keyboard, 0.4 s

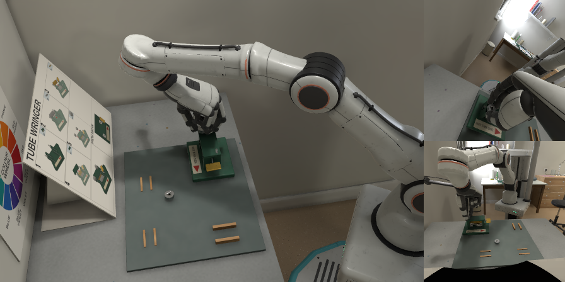R -47 818 855, 0 100 1, 100 0 3, 16, tips 23 48 177, 34 85 178, 9 84 178, -14 61 80, -31 59 72. Base. Camera 934, -1 72 70, 100 2 0

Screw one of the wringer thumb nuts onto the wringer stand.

> e2 z3 thumb 0 -18 5 index 2 10 2 middle 0 13 5
